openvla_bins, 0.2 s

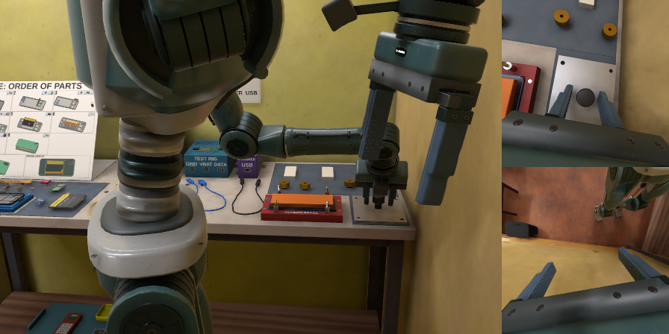R 140 0 482, -14 94 31, -21 -33 92, 110. L 302 76 1191, 14 63 77, 98 4 -22, 44. Base. Camera 500, -3 -94 -33

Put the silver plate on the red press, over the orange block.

128 128 128 128 128 128 255 128 128 128 128 128 128 56 128 128 128
